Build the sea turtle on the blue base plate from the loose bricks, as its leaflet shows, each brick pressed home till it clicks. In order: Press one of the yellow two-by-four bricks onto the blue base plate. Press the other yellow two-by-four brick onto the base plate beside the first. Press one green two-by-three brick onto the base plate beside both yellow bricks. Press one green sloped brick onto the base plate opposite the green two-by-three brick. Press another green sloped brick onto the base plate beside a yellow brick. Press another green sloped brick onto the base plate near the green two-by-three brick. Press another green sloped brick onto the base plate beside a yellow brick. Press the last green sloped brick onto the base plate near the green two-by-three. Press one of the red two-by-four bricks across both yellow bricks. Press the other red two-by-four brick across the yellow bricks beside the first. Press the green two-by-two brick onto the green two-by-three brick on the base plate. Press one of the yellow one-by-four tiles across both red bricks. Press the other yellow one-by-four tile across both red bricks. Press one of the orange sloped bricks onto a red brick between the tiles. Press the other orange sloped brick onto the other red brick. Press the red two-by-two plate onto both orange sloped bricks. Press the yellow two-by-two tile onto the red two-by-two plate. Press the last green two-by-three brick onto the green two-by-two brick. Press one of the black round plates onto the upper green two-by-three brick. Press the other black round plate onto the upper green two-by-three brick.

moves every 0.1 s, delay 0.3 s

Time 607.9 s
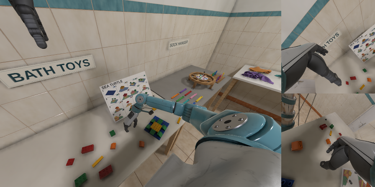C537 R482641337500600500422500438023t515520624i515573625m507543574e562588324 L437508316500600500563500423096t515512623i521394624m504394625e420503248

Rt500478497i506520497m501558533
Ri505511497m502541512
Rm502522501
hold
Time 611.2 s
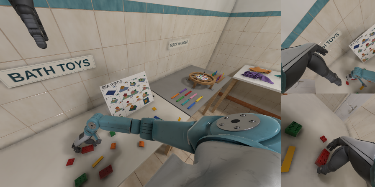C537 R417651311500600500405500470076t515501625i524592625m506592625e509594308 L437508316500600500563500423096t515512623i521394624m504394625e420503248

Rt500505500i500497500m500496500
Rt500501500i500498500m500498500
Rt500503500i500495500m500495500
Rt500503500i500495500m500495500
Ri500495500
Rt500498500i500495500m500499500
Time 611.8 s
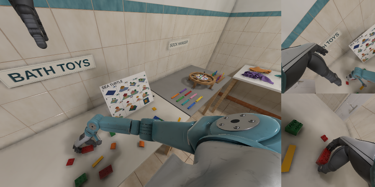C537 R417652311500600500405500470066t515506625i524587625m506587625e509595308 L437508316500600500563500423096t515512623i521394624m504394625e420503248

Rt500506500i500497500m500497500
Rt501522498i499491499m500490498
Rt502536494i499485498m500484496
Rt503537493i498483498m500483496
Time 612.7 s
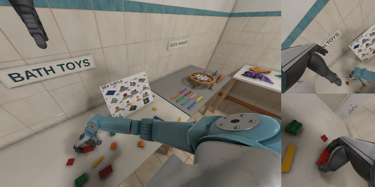C537 R417652311500600500405500470057t515510624i524582625m507582625e509595308 L437508316500600500563500423096t515512623i521394624m504394625e420503248

R503474501
R510459504499502500500
R520449506499504499500
R532449510500508499500
R542456514500512500500
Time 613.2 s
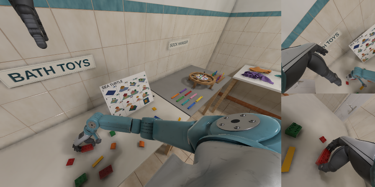C537 R418646311500600500405500470057t516510624i524582625m507582625e511594309 L437508316500600500563500423096t515512623i521394624m504394625e420503248

R550465516499513500500
R555471518499514499500
R558478519499515499500
R559483519500515499500
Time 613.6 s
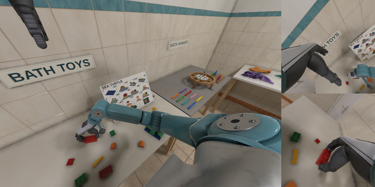C537 R431626316500600500402500481057t516510624i524582625m507582625e524594318 L437508316500600500563500423096t515512623i521394624m504394625e420503249

R561488520500515499500
R562491520499516499500
R562495520499516500500
R562499520500515500500
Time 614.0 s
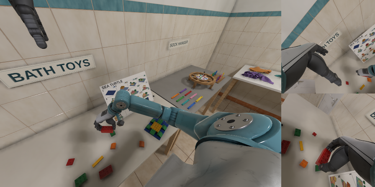C537 R455615323500600500400500503057t516510624i524582625m507582625e546593322 L437508316500600500563500423096t515512623i521394624m504394625e420504248

R561504521500516499500
R559507520499515499500
R549509516499512499500e550455488
R538511512500510499500e536455492
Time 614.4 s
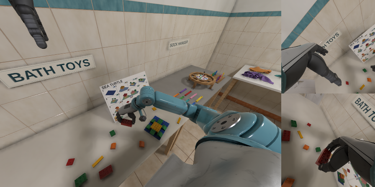C537 R482613332499600500403499526057t516510624i524582625m507582625e575586320 L437508316500600500563500423096t515512623i521394624m504394625e420504248

R532512511500509499500e527463492
R533518511500509500500e522489480
R539531513500511500500e520513466
R540541512500510499500
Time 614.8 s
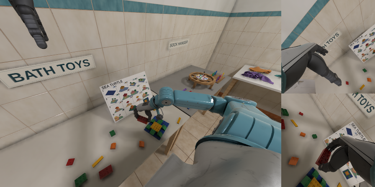C537 R503616339500600499410500544057t516510624i524582625m507582625e597568315 L437508316500600500563500422096t515512623i521394624m504394625e420504249

R529544508501506499500
R515540504500503499500
R506528502
R502515501
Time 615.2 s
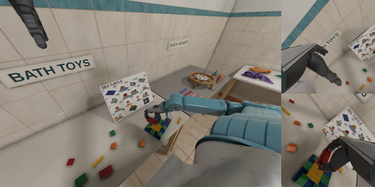C537 R519628345499600499418500557057t516510624i524582625m507582625e605568303 L437508316500600500563500423096t515512623i521394624m504394625e420503249

R501506500
hold
hold
hold
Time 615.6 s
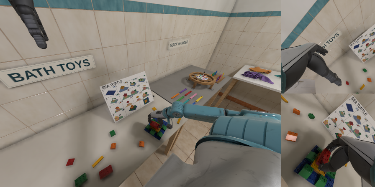C537 R523641346500600499419501559057t516510624i524582625m507582625e605573300 L437508316500600500563500423096t515512623i521394624m504394625e420504248

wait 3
R502506497501501500500
R504511495501502500500
R503510495
R501506498
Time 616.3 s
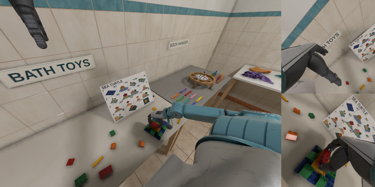C537 R523641346500600499419500559057t516510624i524582625m507582625e605573300 L437508316500600500563500423096t515512623i521394624m504394625e420504248

R501503499
R501502500
R500502500500500500500
hold
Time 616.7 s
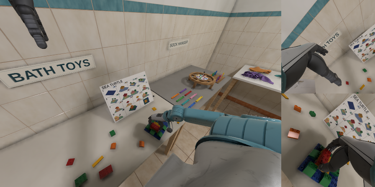C537 R524645344500600500420500560057t516509624i524582625m507582625e605576297 L437508316500600500563500423096t515512623i521394624m504394625e420504249

R500502501
R500502502
R501502501
R502502500
hold
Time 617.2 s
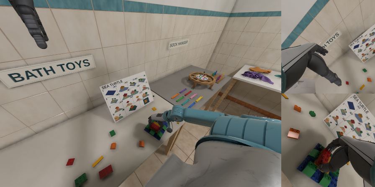C537 R524645344500600500420500560057t515509624i524581625m507581625e605576297 L437508316500600500563500423096t515512623i521394624m504394625e420504249

R501502500
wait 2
R501506500
R501510500
R501512499t502538492i499481497m499481495
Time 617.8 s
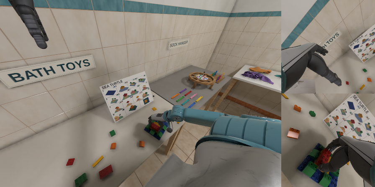C537 R524645344500600500420499560057t516509624i524581625m507581625e605576297 L437508316500600500563500423096t515512623i521394624m504394625e420504249

R501515499
hold
R502512499
hold
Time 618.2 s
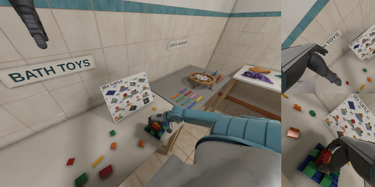C537 R524646345499600501420499560057t515508624i524580625m506580625e604577297 L437508316500600500563500423096t515512623i521394624m504394625e420504249

hold
R503507499t501521498i499491499m500491498
R502502499t500501500i500500501m500499500
R502502499t500499500i500501500m500501500
Rt500498500i500501500m500501500
Rt500498500i500501500m500501500
